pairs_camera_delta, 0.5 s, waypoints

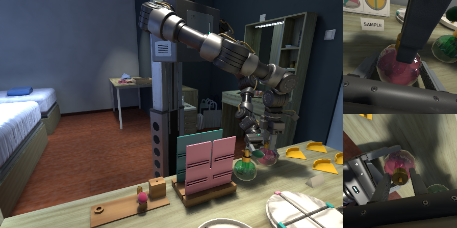R 426 135 826, 1 96 29, 4 28 -96, 40. L 426 186 841, 6 62 -78, -100 3 -5, 83. Base. Camera 462, -1 -96 -29

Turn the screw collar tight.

R: position x=-1 y=+0 z=+0 rotation rx=-0.2 ry=-45.4 rz=-13.5 grip=-17 | L: position x=+0 y=+0 z=+0 rotation rx=+0.2 ry=+0.0 rz=+0.2 grip=-10 | base forward=+0 left=+0 turn_left=+0.0
